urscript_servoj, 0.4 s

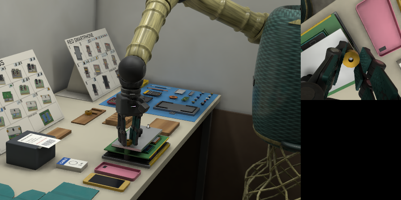R joints 116 -15 59 84 124 58 142, 608 362 887, 0 2 -100, 86 51 1, 25. Torso joints 596. Base. Camera 372 1862 1494, 11 -95 -30, -99 -13 7
servoj([2.0289, -0.2619, 1.0332, 1.4689, 2.1707, 1.0195, 2.4734])
rq_move(198)
set_torso([0.596])
set_base([0.000, 0.000, 0.0000])

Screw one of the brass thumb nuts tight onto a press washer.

servoj([2.0511, -0.2759, 1.0098, 1.4678, 2.2075, 1.0014, 2.6456])
rq_move(214)
set_base([0.000, 0.000, -0.0001])
